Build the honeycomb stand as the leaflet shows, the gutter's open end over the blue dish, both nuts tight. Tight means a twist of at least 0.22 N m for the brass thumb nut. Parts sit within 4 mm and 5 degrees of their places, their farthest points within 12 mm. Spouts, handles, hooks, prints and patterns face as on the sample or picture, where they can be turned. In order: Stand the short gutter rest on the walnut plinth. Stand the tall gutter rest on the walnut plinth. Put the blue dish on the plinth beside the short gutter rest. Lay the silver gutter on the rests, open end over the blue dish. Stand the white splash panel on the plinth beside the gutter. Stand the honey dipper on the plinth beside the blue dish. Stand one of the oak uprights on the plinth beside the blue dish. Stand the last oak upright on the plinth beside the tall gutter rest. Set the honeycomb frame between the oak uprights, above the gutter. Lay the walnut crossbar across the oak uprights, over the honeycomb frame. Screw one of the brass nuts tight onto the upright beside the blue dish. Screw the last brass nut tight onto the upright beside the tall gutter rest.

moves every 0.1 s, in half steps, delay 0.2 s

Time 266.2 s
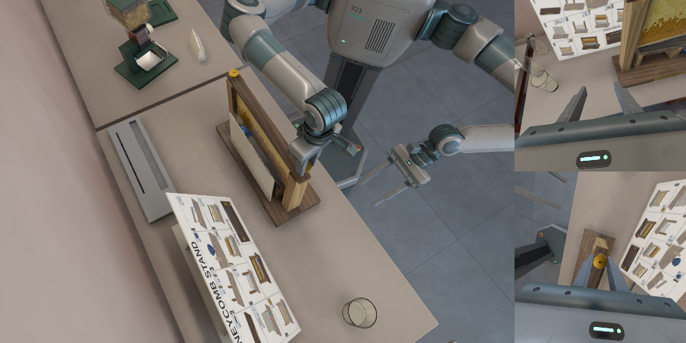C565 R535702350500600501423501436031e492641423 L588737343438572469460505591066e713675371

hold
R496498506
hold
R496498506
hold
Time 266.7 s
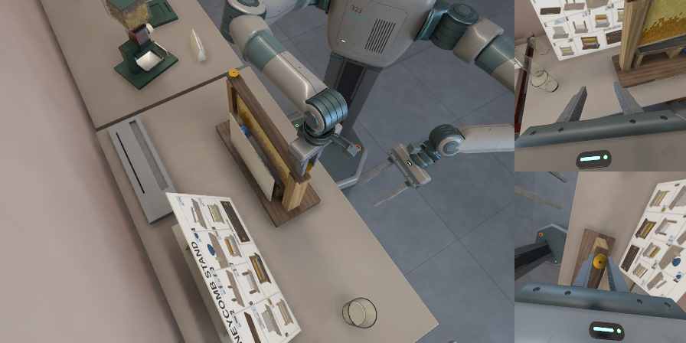C565 R535702350500600501423501436031e491641423 L588737343438572469460504591066e713675371

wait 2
R499500504
R499504504
R499510504
R498512505
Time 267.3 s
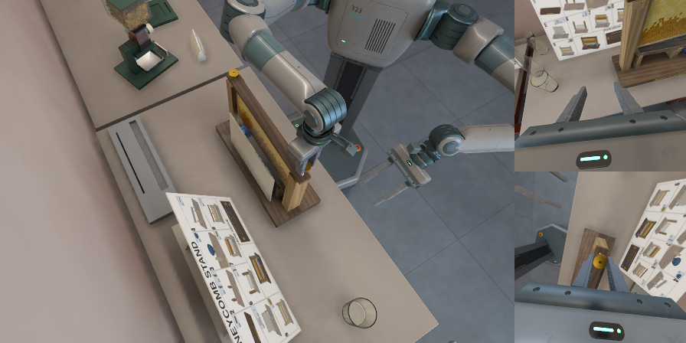C565 R534702350500600501423501436031e491641423 L588737343438572469460504591066e713675371

R498514505
R498514505
R499514504
R499514504
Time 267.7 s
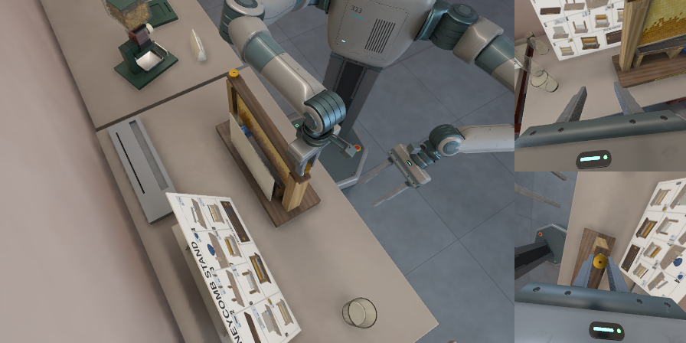C565 R534704350500600501423501436031e491642423 L588738343438572469460504591066e713675371

R499512504
R499512504
R499512503
R499514503
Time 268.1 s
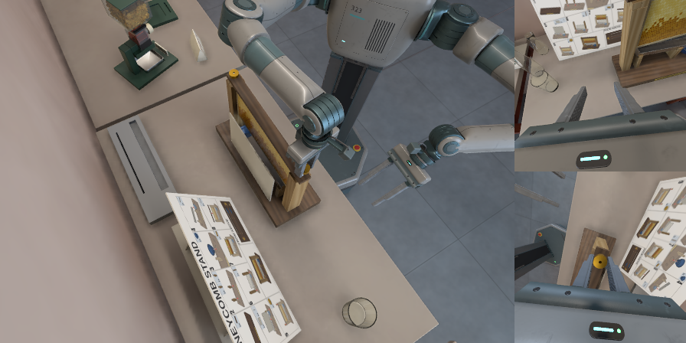C565 R534707350500600501423501436031e490643423 L588737343438572469460504591066e713675371

R499514503
R499514504
R499514504
R499514504
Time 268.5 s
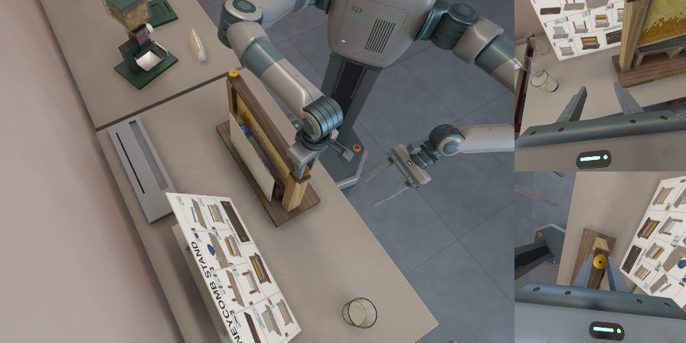C565 R534709350500600501423501436031e490645423 L588737343438572469460504591066e713675371

R499512504
R499512503
R499512503
R499514504
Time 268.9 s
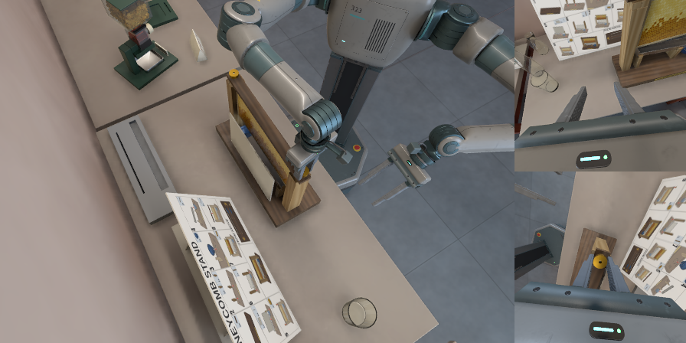C565 R534712350500600501423501436031e489646423 L588737343438572469460504591066e713675371

R499498503
R497498503
R497498503
hold
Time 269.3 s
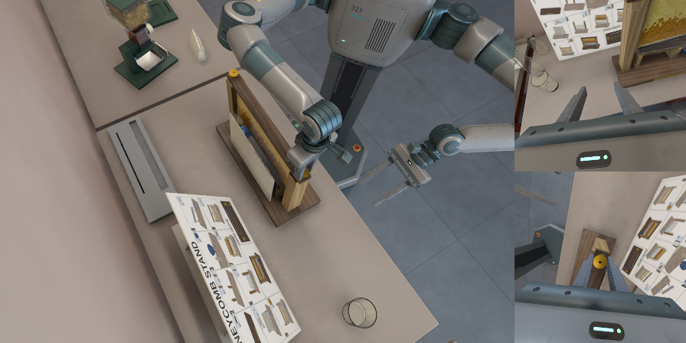C565 R534712350500600500423500436031e489646423 L588737344437572469460505591066e713675371

hold
hold
R499498504500540500500
R499498504500582500500
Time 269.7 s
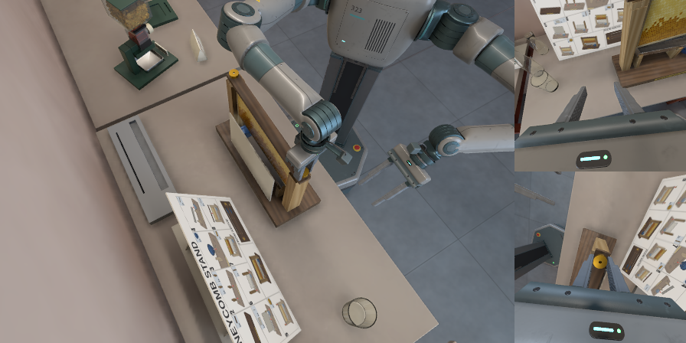C565 R534712350500600501423500436031e489646423 L588738343438572469460504591066e713675371

R499498504500614500500
R498498505500626500500
R498498505500630500500
R499498504501632502500
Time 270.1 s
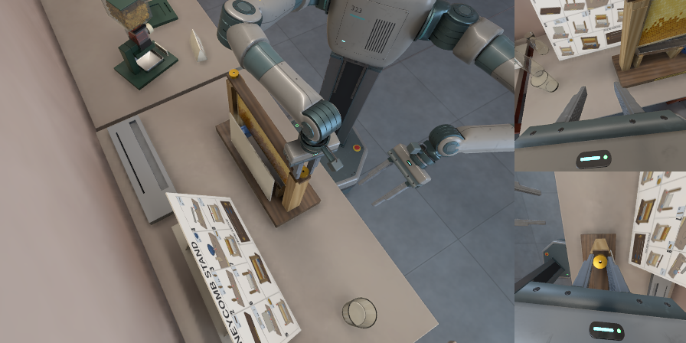C565 R534712350500600500402500482031e489644423 L588737343438572469460504591066e713675371

R499498504501632502500e517474500
R499498503501632502500
R497498503501632502500
R497498503501632502500
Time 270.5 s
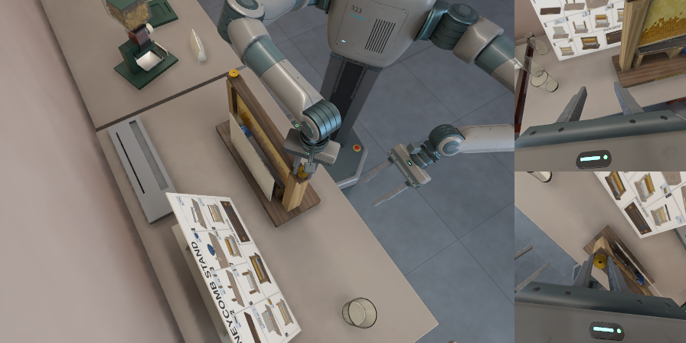C565 R534712350500600500415500552031e491640424 L588737343438572469460504591066e713675371

R497498503501634502500
R497498503501634502500
R497498503501634502500
R497498503501632502500
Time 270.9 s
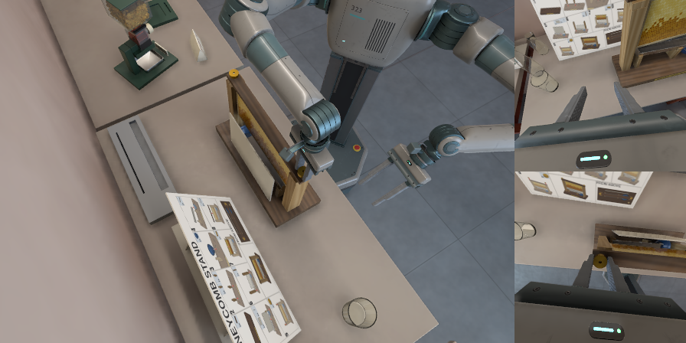C565 R534712350501600500472500596031e492636425 L588737343438572469460504591066e713675371

R497498503501632502500
R498496505501626502500e529470498
R498496505503592501500
R498498505503552501510
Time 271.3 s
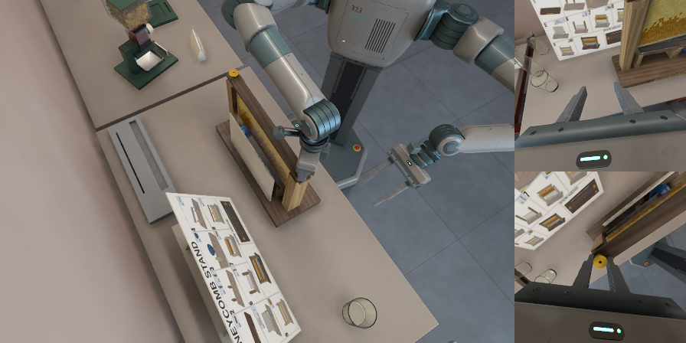C565 R534712350500600500543500590031e495631426 L588737343438572469460504591066e713675371

R499498504501518502500
R499500504501494502500
R499500504500452500500
R499500504500408500500
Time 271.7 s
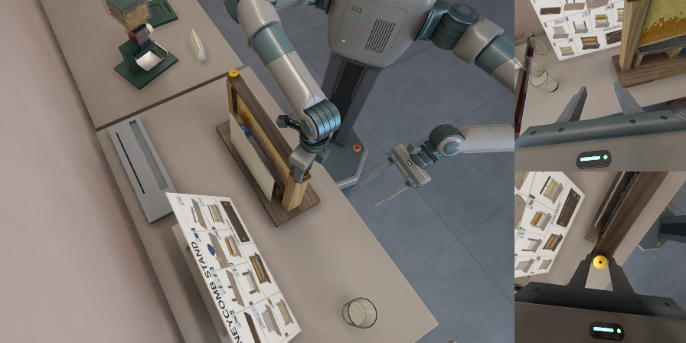C565 R534712350500600500561500580041e497629426 L588738343438572469460504591066e713675371

R499498503500374500500
R499498503500358500500
R497500503500354500500
R499498503500352500500
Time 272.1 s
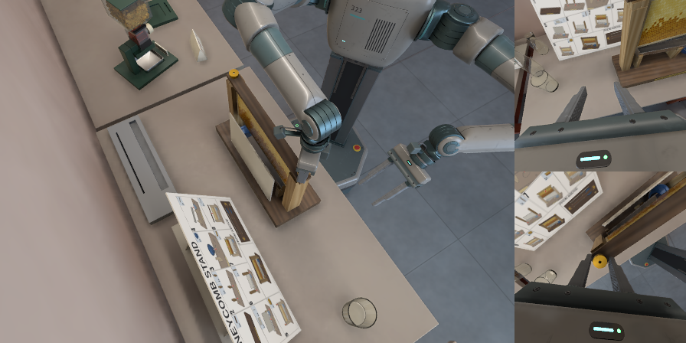C565 R534713350500600500507500600041e494634425 L588737343438572469460504591066e713675371

R499500504500352500500
R499498504500352500500
R499498503499352498500e492532490
R497498503499352498500
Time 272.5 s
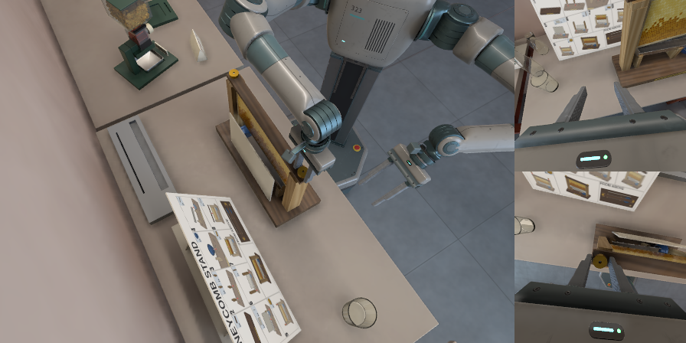C565 R534713350500600500432499573041e491639424 L588737343438572469460504591066e713675371

R499498503501352497500
R497498503500350500500
R499498504500350500500
R499498503500350500500
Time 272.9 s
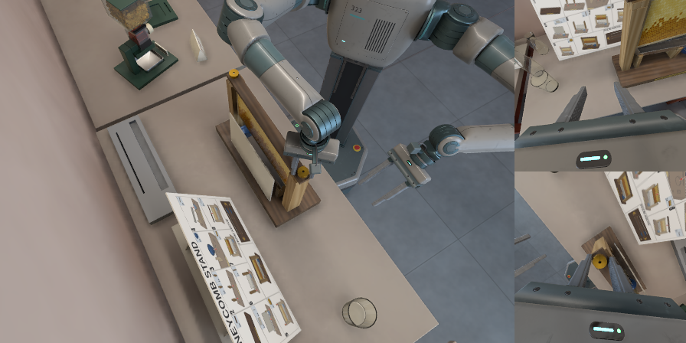C565 R534712350500600501400500500041e490644423 L588737343438572469460504591066e713675371

R499498504500352500500
R499500504499352498500e499522492
R499498504499352498500
R499498503499352498500
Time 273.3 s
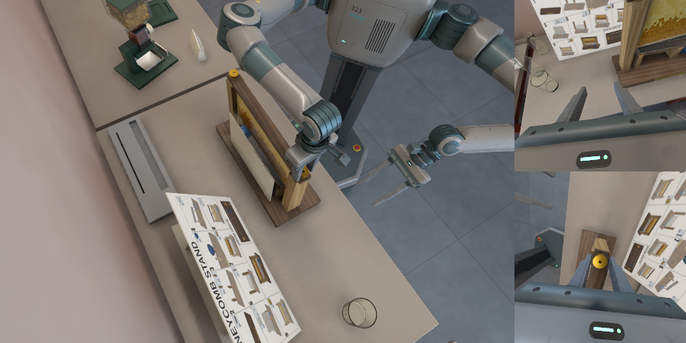C565 R534712350500600500425500434041e489647423 L588737343438572469460504591066e713675371

R499498504500352500500
R499498503500352500500
R499498503500350500500
R499500503500350500500
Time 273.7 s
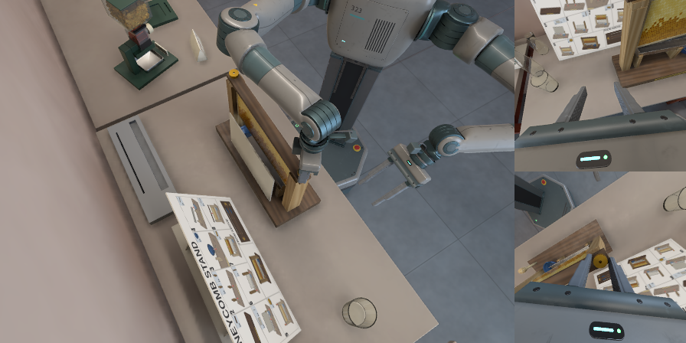C565 R534712350500600500507500400041e488651422 L588737343438572469460504591066e713675371

R499500504500352500500
R499498504500352500500
R499498504500352500500e502516495
R498498505500352500500
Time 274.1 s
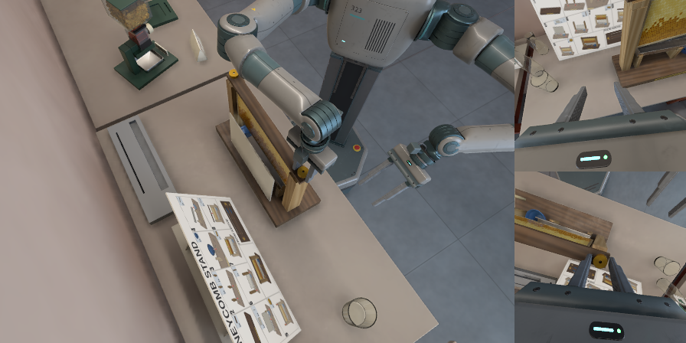C565 R534713350500600500578500437041e487654421 L588737343438572469460504591066e713675371

R499498503500352500500
R499498503500358500484
R499498503500398500500
hold
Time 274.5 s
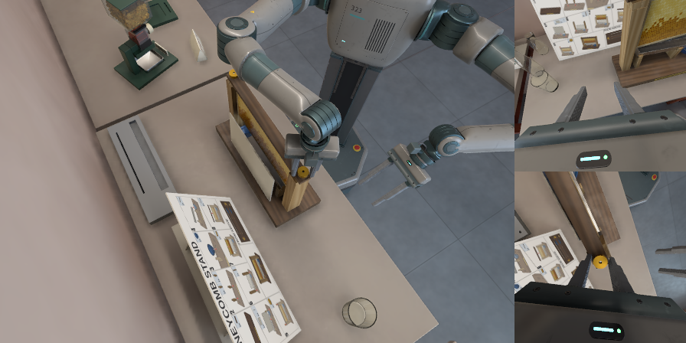C565 R534712350500600500599500514033e487656421 L588737343438572469460504591066e713675371

hold
R499498504500494500492
hold
hold
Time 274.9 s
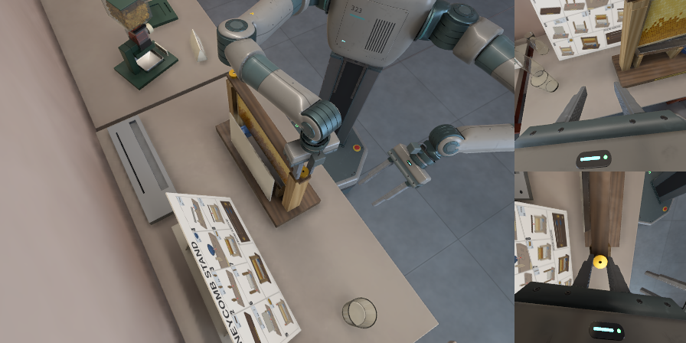C565 R534712350500600500593500537031e487657421 L588737343438572469460504591066e713675371

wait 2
R497498503500546500500
R497498503500592500500e506490498
R497498503500628500500
R497498503500642500500
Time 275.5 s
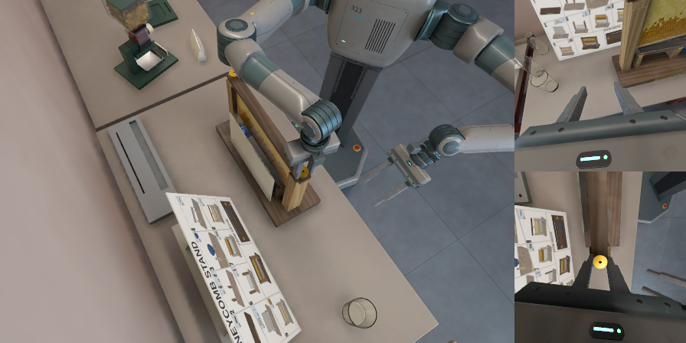C565 R534712350500600500598500519031e487656421 L588737343438572469460504591066e713675371

R497498503500646500500
R499498503500648500500
R499498504500648500500
R499498504500648500500e508482499
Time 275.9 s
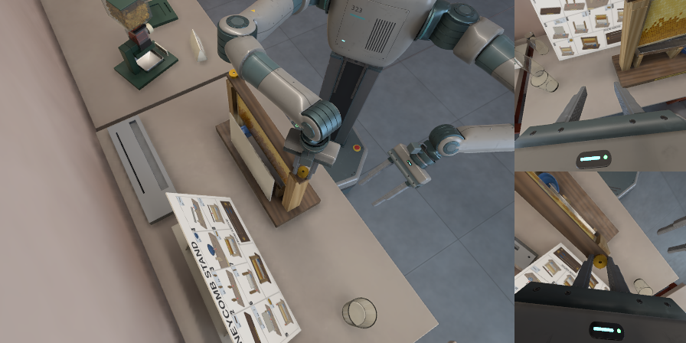C565 R534713350500600500583500444031e487654421 L588737343438572469460504591066e713675371

R499498504501648502500
R499498503501648502500
R497498503501648502500
R497498503501648502500
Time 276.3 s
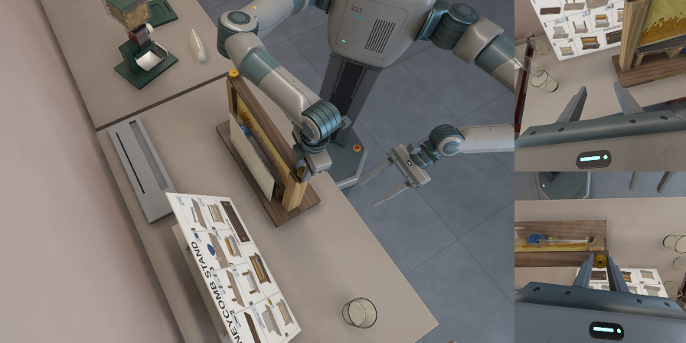C565 R534713350500600500515500401031e488651422 L588738343438572469460504591066e713675371

R497498503501648502500
R497498503501648502500e511478500
R498498505501648502500
R498498505501648502500
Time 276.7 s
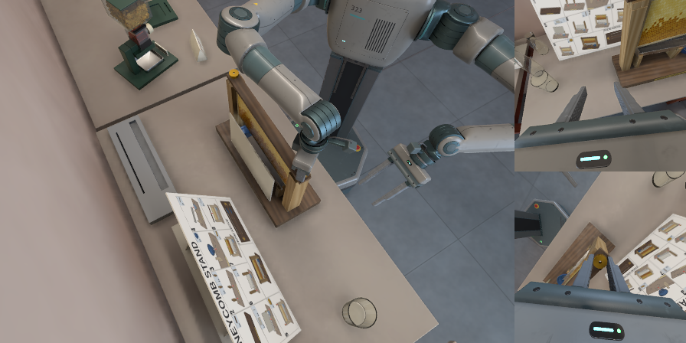C565 R534713350500600500447500415031e488649422 L588737343438572469460504591066e713675371

R499498504501648502500
R499498504501648502500
R499498504501648502500
R498498505501648502500e517474500
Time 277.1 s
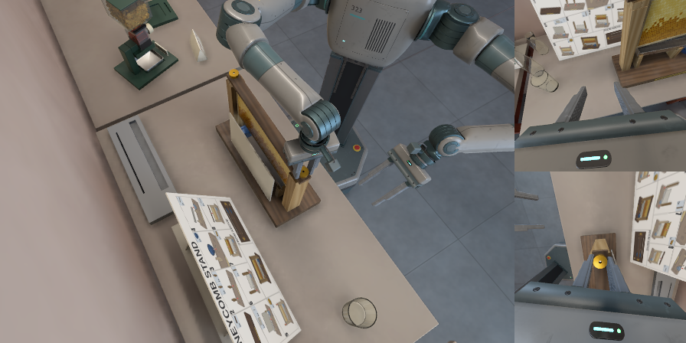C565 R534713350500600500400500491031e489644423 L588737343438572469460504591066e713675371

R498498505501648502500
R497498503503648501500
R497498503503648501500
R497498503503648501500
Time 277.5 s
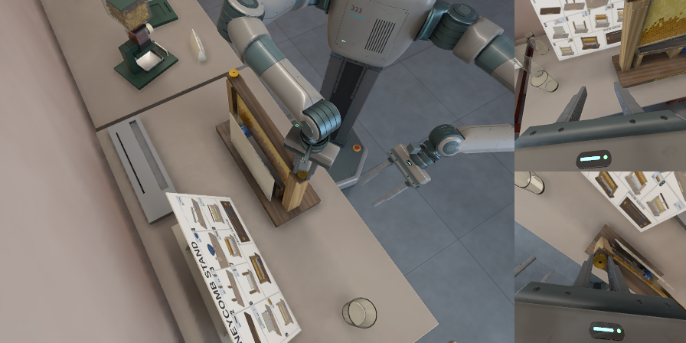C565 R534713350500600500425500567031e491640424 L588738343438572469460504591066e713675371

R497496503503648501500
R498496505503648501500e525470500
R499496504503648501500
R499496504501640502500
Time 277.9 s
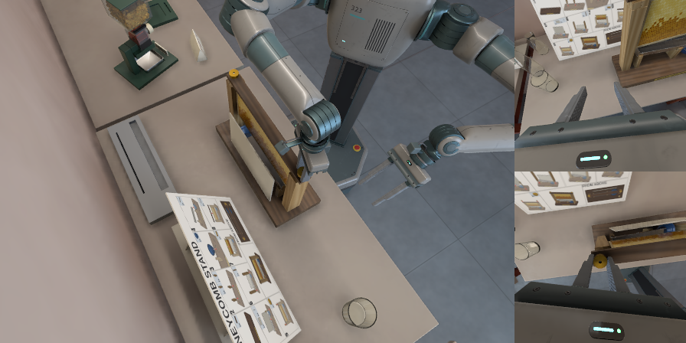C565 R534713350500600500498500600031e493635425 L588737343438572469460504591066e713675371

R499496504501602502500
R499496504502558499510
R498498505502522499500
R498498505500496500500
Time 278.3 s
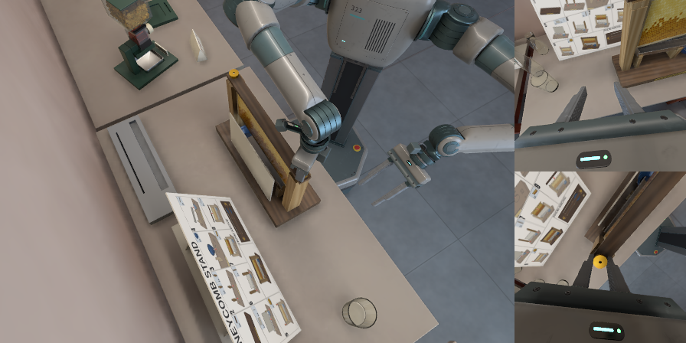C565 R534713350500600500556500583037e496631426 L588737343438572469460504591066e713675371

R498502505500452500500
R499500503500408500500
R499500503500374500500
R499498503500358500500
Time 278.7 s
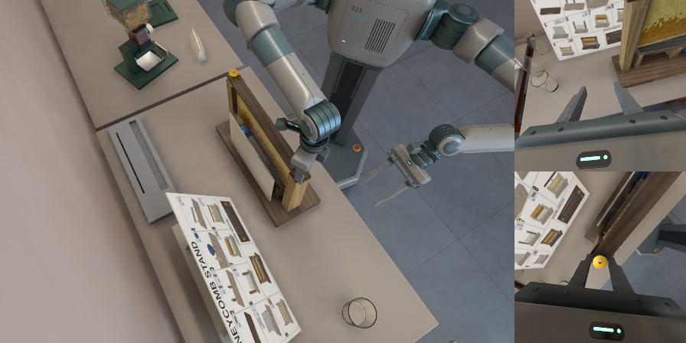C565 R534713350500600500541500591041e495632425 L588737343438572469460504591066e713675371

R499498503500354500500
R499498504500352500500
R499498504499352498500e490532491
R499500504499352498500
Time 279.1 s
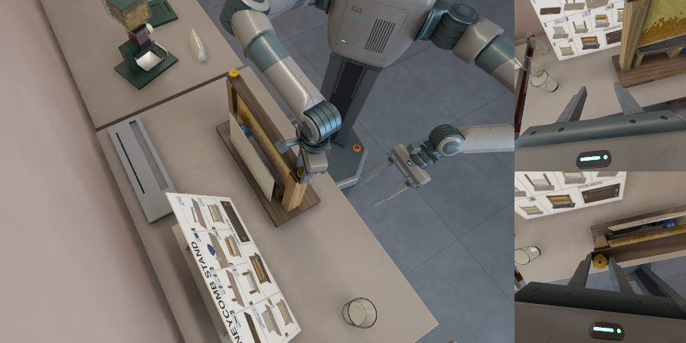C565 R534713350500600501464499593041e492638424 L588738343438572469460504591066e713675371

R499498503499352498500
R497498503500350500500
R499498503500350500500
R499498504500352500500
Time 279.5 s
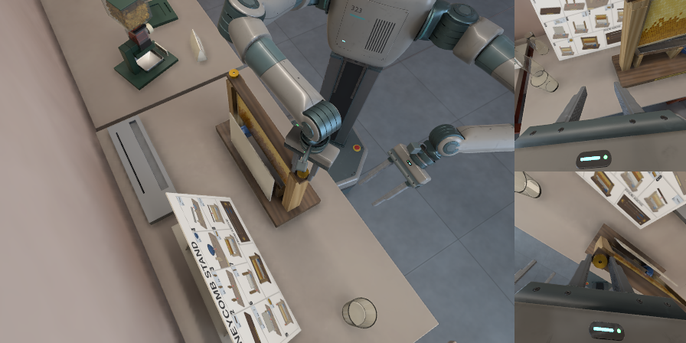C565 R534713350500600500407500537041e490642424 L588737343438572469460504591066e713675371

R499500504499352498500
R499498504499352498500
R499498503499352498500e499524492
R499498503500352500500
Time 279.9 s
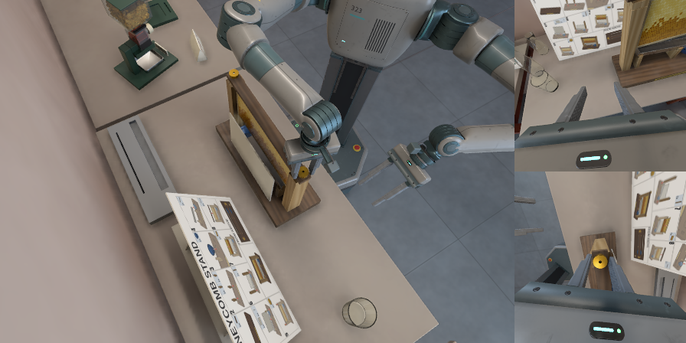C565 R534713350500600500410500457041e489647423 L588737343438572469460504591066e713675371

R499498503500352500500
R499500504500350500500
R499498504500350500500
R498498505500350500500
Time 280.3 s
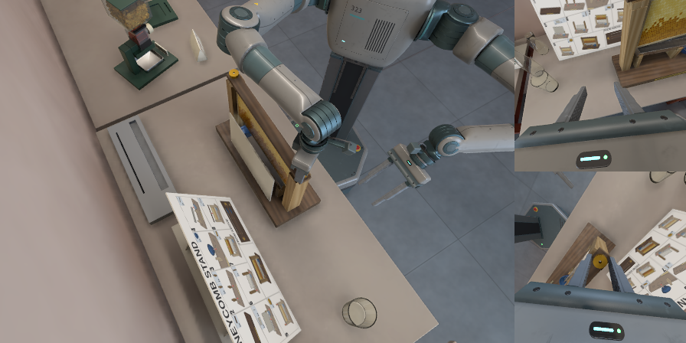C565 R534713350500600500470500405041e488650422 L588737343438572469460504591066e713675371

R499498503500352500500
R499498503502352499500e504516494
R499498503502352499500
R499498504500352500500
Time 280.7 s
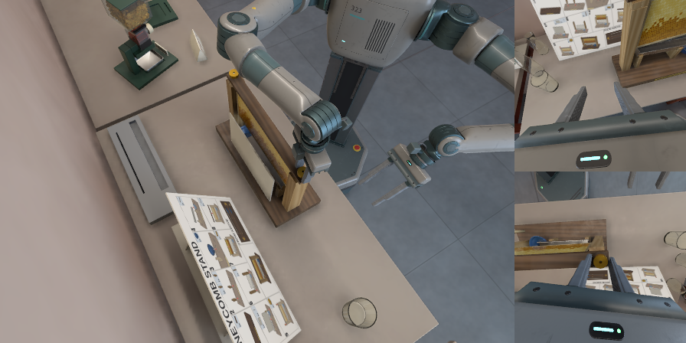C565 R534713350500600500550500413041e488653422 L588737343438572469460504591066e713675371

R499498504499352498500
R498498505499352498500
R497498503500350500500
R499498503500358500484
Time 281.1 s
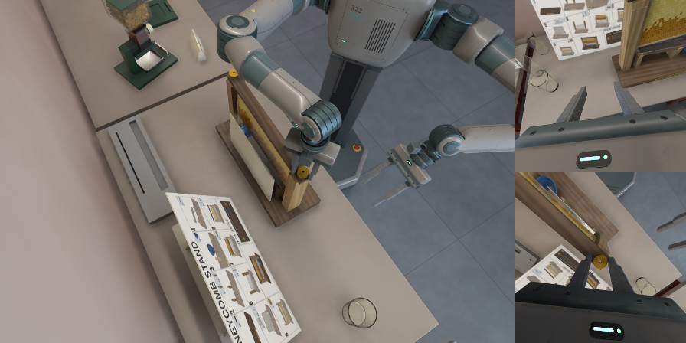C565 R534713350500600500597500477041e487655421 L588737343438572469460504591066e713675371

R499500503500398500500
hold
hold
R499500504500494500492
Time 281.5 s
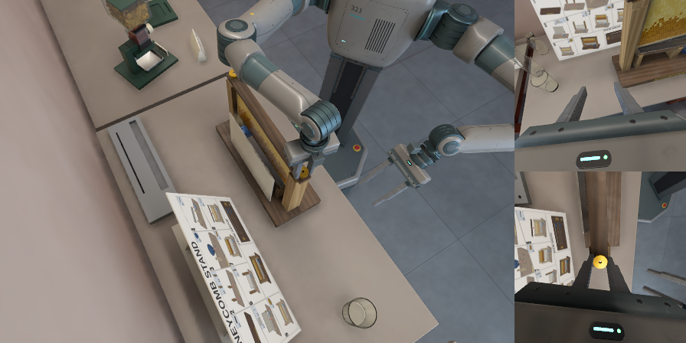C565 R534713350500600500592500538032e487657421 L588737343438572469460504591066e713675371

hold
hold
hold
R497500503500546500500
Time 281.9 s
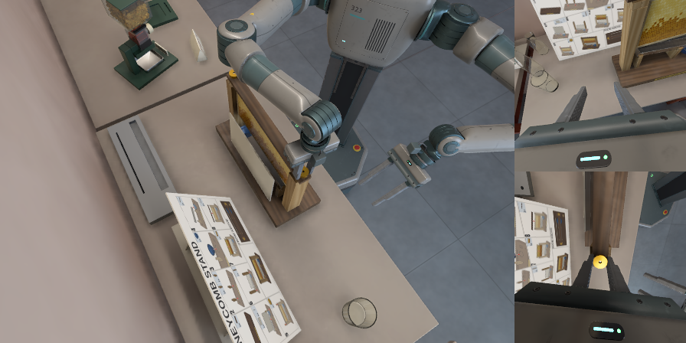C565 R534713350500600500591500541031e487657421 L588737343438572469460504591066e713675371

R497500503500592500500e506490498
R497500503500630500500
R497500503500644500500
R497500503500648500500
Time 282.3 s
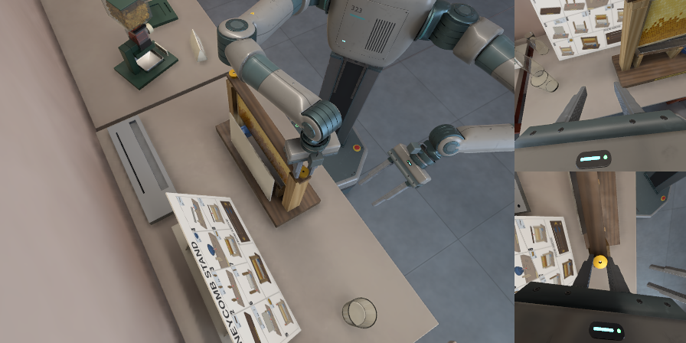C565 R534713350500600500600500504031e487656421 L588737343438572469460504591066e713675371

R497500503500648500500
R499500503500648500500
R499500503500648500500e508482499
R499498503501650502500
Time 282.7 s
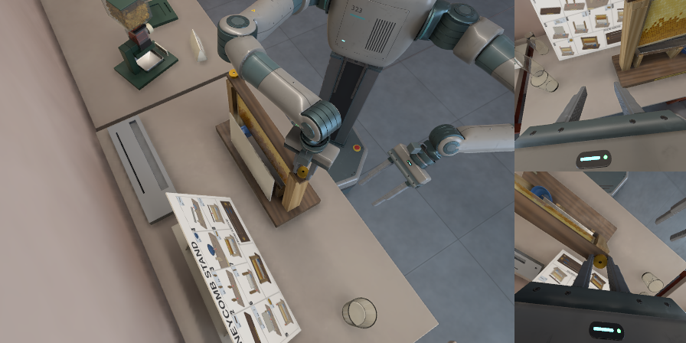C565 R534713350500600500572500430031e487654421 L588737343438572469460504591066e713675371

R497498503501650502500
R497498503501650502500
R497498503501648502500
R498498505501648502500
